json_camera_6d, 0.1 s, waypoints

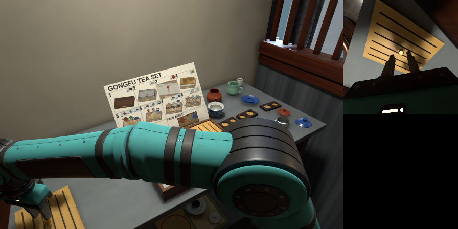R -382 291 613, 6 82 57, -98 -7 20, 32. Camera 1425, -6 -82 -57
{"arm": {"position": [-0.382, 0.291, 0.613], "rotation": [-0.204, 0.572, -0.795, -0.977, -0.069, 0.201], "gripper": 0.032}}

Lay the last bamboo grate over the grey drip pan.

{"arm": {"position": [-0.382, 0.296, 0.615], "rotation": [-0.204, 0.565, -0.799, -0.978, -0.072, 0.198], "gripper": 0.033}}
